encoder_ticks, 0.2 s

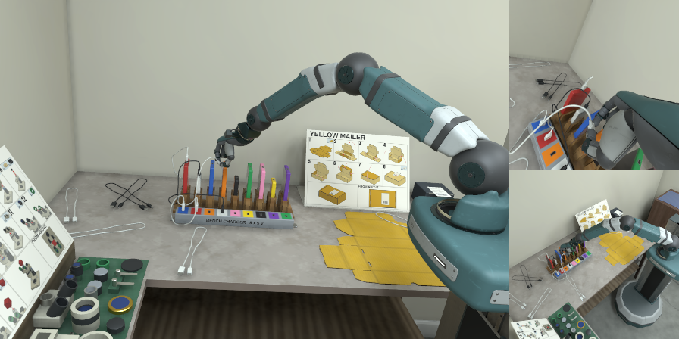R joints 50 62 65 11 17, 568 -561 197, 19 4 -98, 46 -89 6, 2, tips 19 34 107, 18 57 109, 7 45 63. Torso joints 767. Base. Camera 563 747 707, -8 -93 -37, -99 5 10
2613,2751,2792,2175,2237,2,19,34,107,18,57,109,7,45,63,767,0,0,2048

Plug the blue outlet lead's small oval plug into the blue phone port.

2627,2767,2773,2161,2324,0,22,61,87,24,33,89,7,45,64,767,0,0,2048
